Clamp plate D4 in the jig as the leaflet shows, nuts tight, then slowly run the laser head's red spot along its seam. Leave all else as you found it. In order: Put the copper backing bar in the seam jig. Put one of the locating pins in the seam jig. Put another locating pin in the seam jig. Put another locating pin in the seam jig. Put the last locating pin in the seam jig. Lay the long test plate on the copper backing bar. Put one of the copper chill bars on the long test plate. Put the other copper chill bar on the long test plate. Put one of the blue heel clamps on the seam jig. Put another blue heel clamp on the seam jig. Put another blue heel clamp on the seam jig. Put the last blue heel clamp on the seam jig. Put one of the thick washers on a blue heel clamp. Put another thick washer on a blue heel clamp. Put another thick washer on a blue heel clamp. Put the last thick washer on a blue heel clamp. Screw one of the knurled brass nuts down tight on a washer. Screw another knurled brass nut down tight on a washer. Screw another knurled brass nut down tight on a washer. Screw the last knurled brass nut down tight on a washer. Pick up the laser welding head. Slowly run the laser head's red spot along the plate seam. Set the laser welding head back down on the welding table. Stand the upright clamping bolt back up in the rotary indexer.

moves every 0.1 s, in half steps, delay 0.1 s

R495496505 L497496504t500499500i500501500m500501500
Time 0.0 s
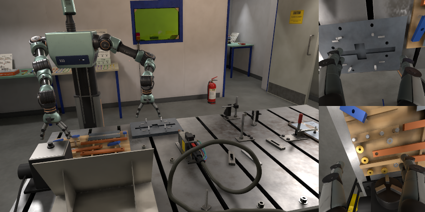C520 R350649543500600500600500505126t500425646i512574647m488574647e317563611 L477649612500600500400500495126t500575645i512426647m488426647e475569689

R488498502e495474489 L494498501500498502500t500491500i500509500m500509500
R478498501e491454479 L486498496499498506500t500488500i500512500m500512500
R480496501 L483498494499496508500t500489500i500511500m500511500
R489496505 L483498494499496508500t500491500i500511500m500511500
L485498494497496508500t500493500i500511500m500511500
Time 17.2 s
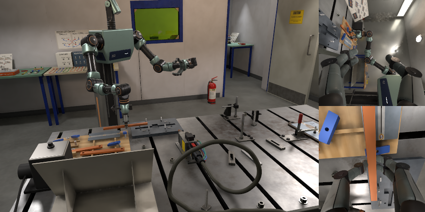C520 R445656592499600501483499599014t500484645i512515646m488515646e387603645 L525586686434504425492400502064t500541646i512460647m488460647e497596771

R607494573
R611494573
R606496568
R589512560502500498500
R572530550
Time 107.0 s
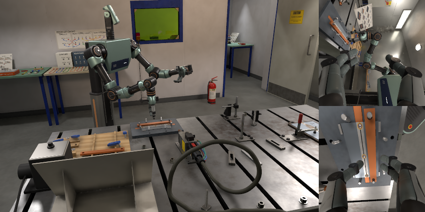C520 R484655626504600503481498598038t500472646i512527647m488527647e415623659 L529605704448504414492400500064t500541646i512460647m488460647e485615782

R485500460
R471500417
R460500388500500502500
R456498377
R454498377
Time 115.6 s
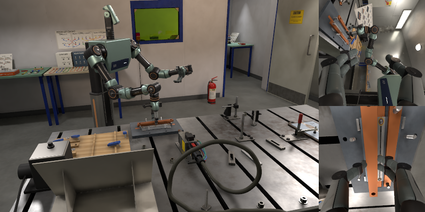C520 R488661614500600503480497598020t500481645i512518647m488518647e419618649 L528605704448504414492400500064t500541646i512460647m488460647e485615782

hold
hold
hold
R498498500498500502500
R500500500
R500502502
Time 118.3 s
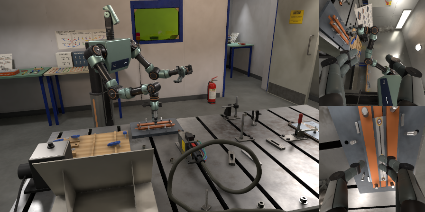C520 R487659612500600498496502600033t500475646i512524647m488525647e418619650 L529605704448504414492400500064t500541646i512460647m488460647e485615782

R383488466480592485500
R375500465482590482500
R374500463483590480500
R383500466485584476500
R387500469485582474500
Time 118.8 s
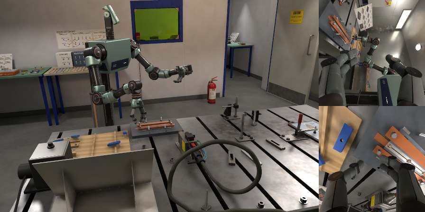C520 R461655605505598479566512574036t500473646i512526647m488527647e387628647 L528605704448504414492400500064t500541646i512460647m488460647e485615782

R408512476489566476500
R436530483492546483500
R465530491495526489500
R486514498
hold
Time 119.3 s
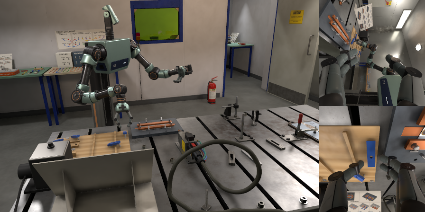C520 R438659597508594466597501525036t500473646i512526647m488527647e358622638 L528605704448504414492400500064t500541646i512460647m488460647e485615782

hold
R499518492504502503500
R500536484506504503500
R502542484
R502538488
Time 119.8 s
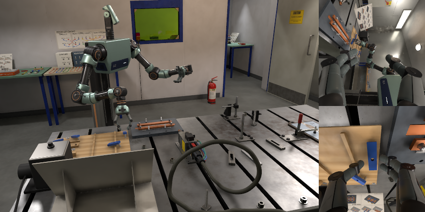C520 R437664595506594467598501521036t500473646i512526647m488527647e359622638 L528605704448504414492400500064t500541646i512460647m488460647e485615782

R501522494
hold
hold
R498498502
Rt500505500i500495500m500494500
Ri500494500
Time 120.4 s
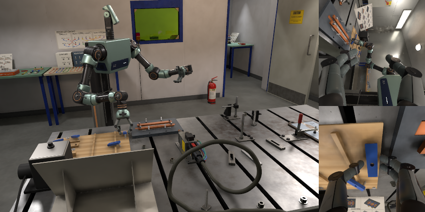C520 R438670594506594467598501521036t500473646i512526647m488527647e360623640 L528605704448504414492400500064t500541646i512460647m488460647e485615782

Rt500505500m500493500
Rt500505500i500494500m500493500
Rt500505500i500494500m500493500
Rt500505500i500494499m500498499
Rt500504498m500495498
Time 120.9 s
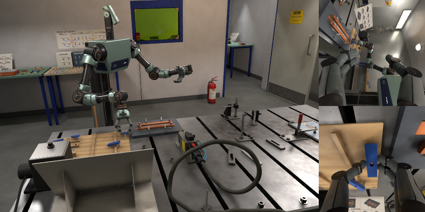C520 R438670594506594467598501521022t500480646i512519647m488519648e360623640 L528605704448504414492400500064t500541646i512460647m488460647e485615782

Rt500514494i500489495m500488495
Rt500522490i500483493m500481493
Rt500524489i500481492m500480492
Rt500524489
Ri500481492
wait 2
R497472510502500500500
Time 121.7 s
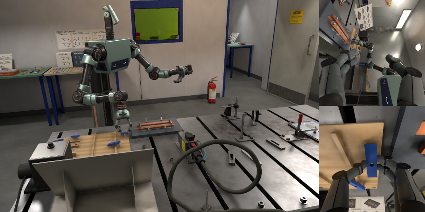C520 R438670594506594467598501521018t500482645i512517647m488517647e360623640 L528605704448504414492400500064t500541646i512460647m488460647e485615782

R497444520
R505418527506500501500
R518414531512500502500
R555436523514502502500
R597470517516502502500
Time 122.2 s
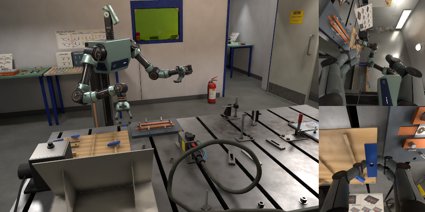C520 R438658598506595471598501521018t500482645i512517647m488517647e362621635 L528605704448504414492400500064t500541646i512460647m488460647e485615782

R619492516516502502500
R621496514514500502500
R617496514514500502500
R613496513514500502500
R616496511514500500500
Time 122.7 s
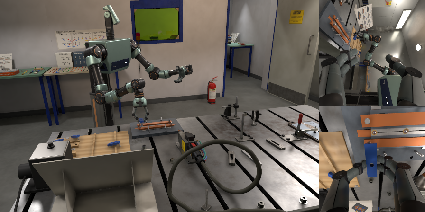C520 R468653603503599486598500520018t500482645i512517647m488517647e400624644 L529605704448504414492400500064t500541646i512460647m488460647e485615782

R616496511512502500500
R606500510512502500500
R600504509512500500500
R570520507508500499500
R538538505
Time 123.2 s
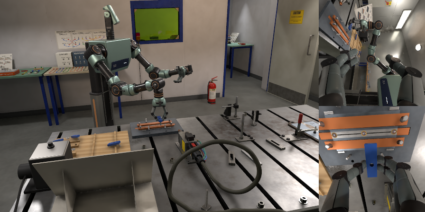C520 R498654606501600499598500519018t500482645i512517647m488517647e429609645 L529605704449504414492400500064t500541646i512460647m488460647e485615782

R512536502
R500516500
hold
hold
R498496500
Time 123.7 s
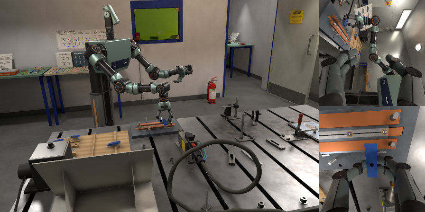C520 R504660607501600500598499519018t500482645i512517647m488517647e433605645 L528605704448504414492400500064t500541646i512460647m488460647e484615782

hold
R498496500502500500500
R498498500
R498500500502500502500
R498502500
R498504502
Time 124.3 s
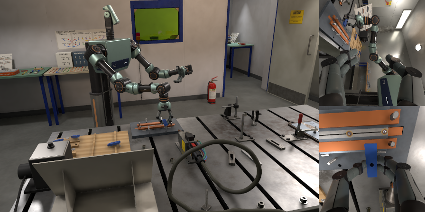C520 R504660607501600501598499519018t500482645i512517647m488517647e433604644 L528605704448504414492400500064t500541646i512460647m488460647e485615782

R498504502
R498506502
R498510500502500500500
R496512501504498501500
R496506499502496500500
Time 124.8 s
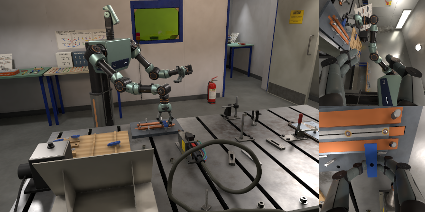C520 R504663607500600502598500519018t500482645i512517647m488517647e434603644 L528605704448504414492400500064t500541646i512460647m488460647e485615782

R498502502
R498500502500504498500
R498504502500508498500
R496510499498504500500
R496512501496496499500
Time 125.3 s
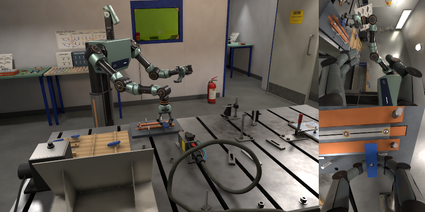C520 R504665607500600503598499518018t500482645i512517647m488517647e434603643 L528605704448504414492400500064t500541646i512460647m488460647e485615782

hold
R498500502
hold
hold
Rt500516493i500487495m500487495
R498496502500502500500t500504499i500497499m500497499
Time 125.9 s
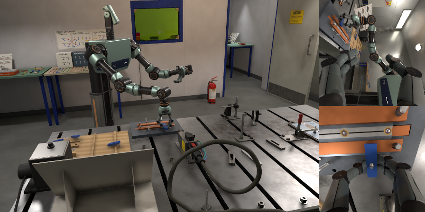C520 R504667607500600501598499520018t500482645i512517647m488517647e434603644 L528605704448504414492400500064t500541646i512460647m488460647e485615782

Rt500499500i500501500m500501500
R496492501500500500500t500498500i500502500m500502500
R496474499t500497500i500503500m500503500
R496454499t500495500i500506500m500506500
R496444499t500493500i500507500m500507500
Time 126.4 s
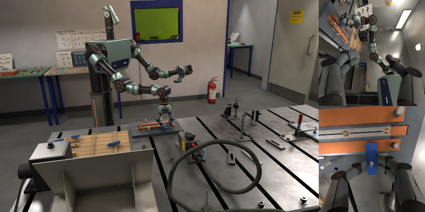C520 R504665607500600501598499519024t500479645i512520647m488519647e434603644 L528605704448504414492400500064t500541646i512460647m488460647e485615782

R498446502t500495500
R498466502i500503500
R498488502
hold
hold
B498503496
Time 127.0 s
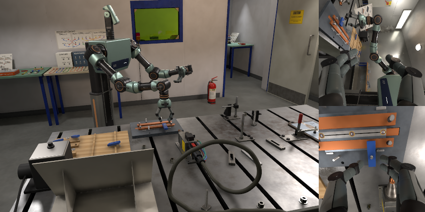C520 R504655607500600501598499519036t500473646i512526647m488526647e434603644 L528605704448504414492400500064t500541646i512460647m488460647e485615782

B493510484
B485520467
B478531451
B473538441
B471542434
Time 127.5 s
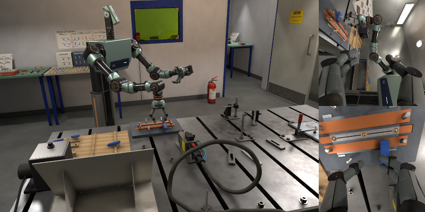C520 R491656605500600502599500510036t500473646i512526647m488526647e424603650 L524605700441504419492400501064t500541646i512460647m488460647e487615783

B472542434
B474540438
B478532448
B483524461
B491513479
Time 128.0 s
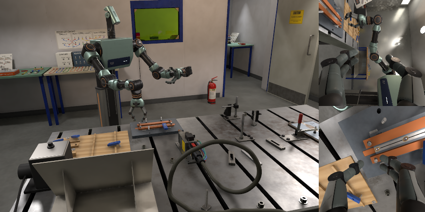C520 R458655613501600501599499487036t500473646i512526647m488526647e402603670 L511605698424504435493400503064t500541646i512460647m488460647e494615785

hold
hold
hold
hold
hold
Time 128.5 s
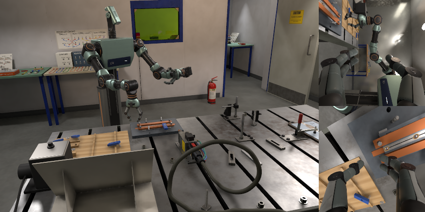C520 R452656614501600501599500484036t500473646i512526647m488526647e399603673 L509605697422504438493400503064t500541646i512460647m488460647e495615785

hold
hold
hold
hold
hold
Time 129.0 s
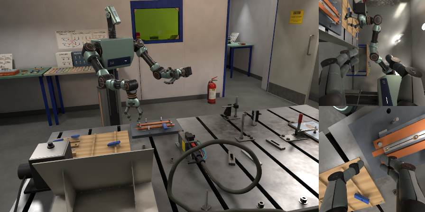C520 R452655614501600501599500484036t500473646i512526647m488526647e399603673 L509605697422504438493400503064t500541646i512460647m488460647e495615786

R459498491500528500500
R416498479500556500500
R391498471500572500500
R385498469500578500500
R381500466502582502500
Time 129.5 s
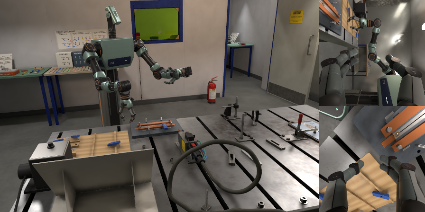C520 R439655610501600501588499452036t500473646i512526647m488526647e389608672 L509605697422504438493400503064t500541646i512460647m488460647e495615786

R385500467502580502500
R387498467500580500500
R385498469500582500500
R383498468500582502500
R383498468500582502500
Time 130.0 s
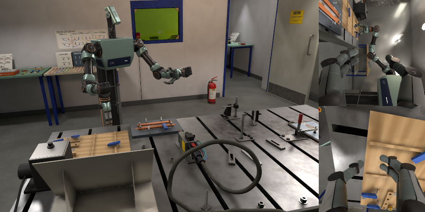C520 R411656601501600500539500408036t500473646i512526647m488526647e365611666 L509605697422504438493400503064t500541646i512460647m488460647e495615785

R385498469500582500500
R387498469500580500500
R387498469500580500500
R389500469500578500500
R405508473500568500500
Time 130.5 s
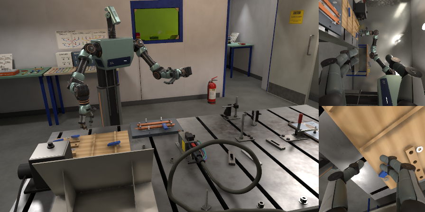C520 R380656592500600501465501406036t500473646i512526647m488526647e342605662 L509605697422504438493400503064t500541646i512460647m488460647e495615785

R426514480498552502500
R461510493498528502500
hold
hold
R502496502
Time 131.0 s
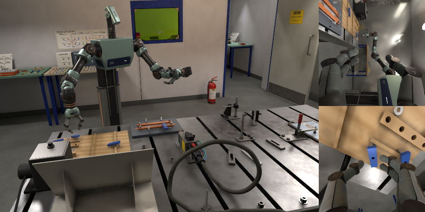C520 R361658586500600500426500433036t500473646i512526647m488526647e334600661 L509605697422504438493400503064t500541646i512460647m488460647e495615785

R498500502498500498500
R491510505486496486500
R485522510471492472500
R484528514468490470500
R488530513471490472500
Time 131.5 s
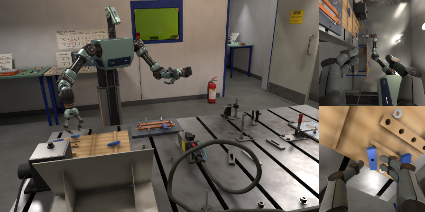C520 R360661586510599490428500430036t500473646i512526647m488526647e323599666 L509605697422504438493400503064t500541646i512460647m488460647e495615785

R497532504481494479500
R504534497
R509524495
R504512499
R500500502
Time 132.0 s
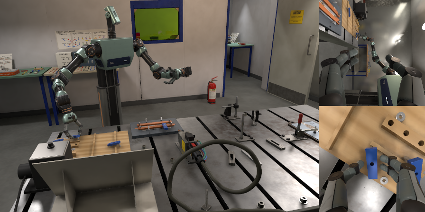C520 R360669586525594477431500427036t500473646i512526647m488526647e314598671 L509605697422504438493400503064t500541646i512460647m488460647e495615785

hold
hold
hold
hold
R501498504
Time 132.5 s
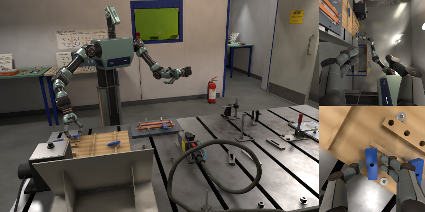C520 R360670586525594477431500427036t500473646i512526647m488526647e314598671 L509605697422504438493400503064t500541646i512460647m488460647e495615785

hold
hold
hold
Rt500501500i500498500m500498500
Rt500505500i500494500m500494500
hold
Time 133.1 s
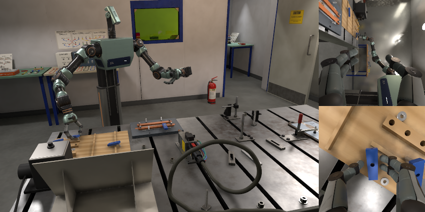C520 R360670586525594477431500427035t500473646i512525647m488526647e314598671 L509605697422504438493400503064t500541646i512460647m488460647e495615785

Rt500505500i500494500m500494500
Rt500505500i500494500m500494500
Rt500505500i500494500m500494500
Rt500505500i500499500m500494500
Rt500505498i500495498m500495498
Rt500514494i500488495m500488495
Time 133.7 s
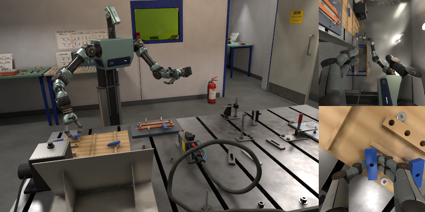C520 R360670586525594477431500427021t500480646i512518648m488518648e314598671 L509605697422504438493400503064t500541646i512460647m488460647e495615785

R500498502t500522489i500481492m500482492
Rt500524489i500481492m500481492
Ri500481492m500481492
Rt500523489
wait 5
R499494504
hold
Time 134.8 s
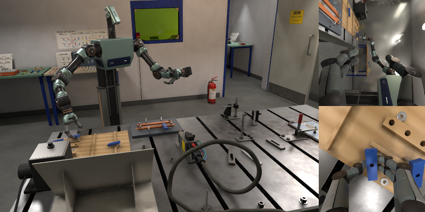C520 R360670586525594477431500427018t500482645i512517646m488517647e315598671 L509605697422504438493400503064t500541646i512460647m488460647e495615785

hold
R499492504
R493470509500498500500
R486442514498492502500
R489416523495470509500
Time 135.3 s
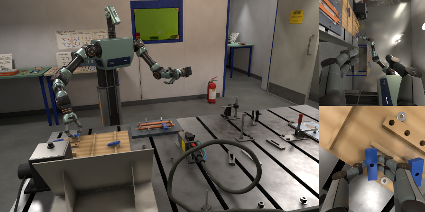C520 R360668587525594477432500427018t500482645i512517646m488517647e312596671 L509605697422504438493400503064t500541646i512460647m488460647e495615785

R503408535492448517500
R549436543491434521500
R593470547493432521500
R617490546494434517500
R618494542494436517500
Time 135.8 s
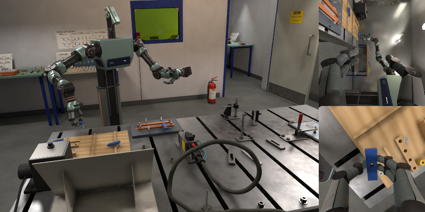C520 R368652596520596481472487405018t500482645i512517646m488517647e307586669 L509605697422504438493400503064t500541646i512460647m488460647e495615785

R619496544494434517500
R619496546496436516500
R613496545496438516500
R617496546496436514500
R617496546496434514500
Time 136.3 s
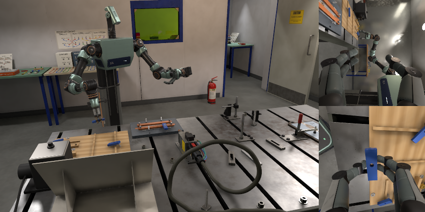C520 R399652607515598487531483406018t500482645i512517646m488517647e338613672 L509605697422504438493400503064t500541646i512460647m488460647e495615785

R613496543498434514500
R615496544498434512500
R613496543499436510500
R613496545499436510500
R615496545501434510500
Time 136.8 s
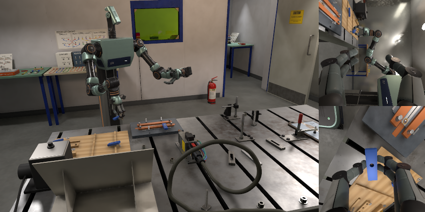C520 R427652617510599492576487437018t500482645i512517646m488517647e375620680 L509605697422504438493400503064t500541646i512460647m488460647e495615785

R613498543501434508500
R612498541501434508500
R611500543501434506500
R604504540503438504500
R571524528502458502500
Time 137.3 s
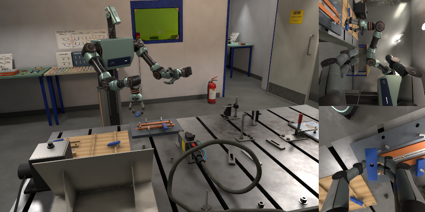C520 R461652630504600499600496499018t500482645i512517646m488517647e403610686 L509605697422504438493400503064t500541646i512460647m488460647e495615786

R538540517500478500500
R509532507500492500500
hold
hold
hold
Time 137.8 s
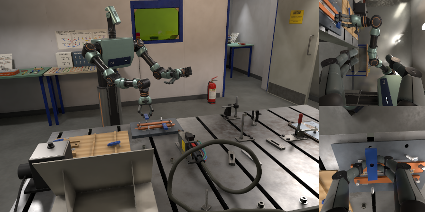C520 R471659634502600500598498520018t500482645i512517646m488517647e410604687 L509605697422504438493400503064t500541646i512460647m488460647e495615786

hold
hold
R494498499
R494498497
hold
hold
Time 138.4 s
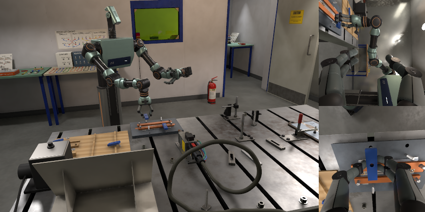C520 R471659634502600500598498520018t500482645i512517646m488517647e409605686 L509605697422504438493400503064t500541646i512460647m488460647e495615786

hold
R496502501498502500500
R496508501
R496508501
R496506501
R496506501i500481493m500480492
